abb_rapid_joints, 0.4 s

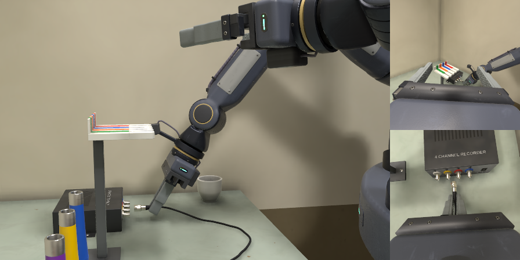R joints -36 67 -20 86 25 8 150, 581 75 28, 43 28 -86, 55 -84 0, 8. L joints 54 -17 -4 142 87 73 40, 348 298 351, 93 -37 -7, -37 -93 4, 110. Torso joints 526. Camera 163 801 302, 40 -91 -13, -91 -41 0
T_ROB_R: MoveAbsJ [-36.1,66.7,-19.5,85.6,25.1,8.0,149.7], vmax, fine, tool0;
T_ROB_R: g_MoveTo 7.6;
T_ROB_L: MoveAbsJ [54.2,-17.4,-4.3,141.7,86.6,72.8,40.2], vmax, fine, tool0;
T_ROB_L: g_MoveTo 110.0;
Set_torso [525.6];

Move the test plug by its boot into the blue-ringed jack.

T_ROB_R: MoveAbsJ [-30.6,65.8,-18.0,83.5,23.7,9.7,146.1], vmax, fine, tool0;
T_ROB_R: g_MoveTo 0.0;
